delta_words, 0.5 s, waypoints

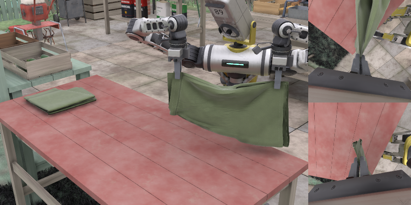R 79 517 1439, 1 100 1, 32 -1 95, 5. L 436 520 1311, 0 100 0, 33 0 94, 4. Base. Camera 1609, -1 40 92, 100 3 0

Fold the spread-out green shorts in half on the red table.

R away 1 tipaway 0 close 1 L up 1 tipaway 0 close 4 B494500492
